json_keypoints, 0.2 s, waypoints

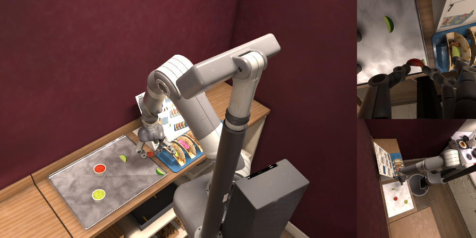R 466 109 992, -3 1 -100, -5 -100 -1, 27, tips 0 -27 176, 30 94 176, 0 24 178, -30 100 175. Base. Camera -422 524 2083, 63 -39 -67, -48 -87 5
{"arm": {"points": [469.5, 107.4, 1112.3, 467.7, 132.6, 992.7, 465.2, 85.4, 992.1], "thumb": [0.0, -27.0, 175.7], "index": [30.3, 94.0, 176.0], "middle": [0.0, 23.6, 177.5], "ring": [-30.3, 99.8, 174.7]}, "base": [0.0, 0.0, 0.000]}

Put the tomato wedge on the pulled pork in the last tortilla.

{"arm": {"points": [482.1, 46.7, 1114.1, 481.9, 65.3, 994.4, 471.0, 34.9, 994.1], "thumb": [0.0, -20.1, 173.8], "index": [30.3, 94.1, 175.9], "middle": [0.0, 14.1, 174.5], "ring": [-30.3, 100.2, 174.5]}, "base": [0.2, 0.0, 0.000]}
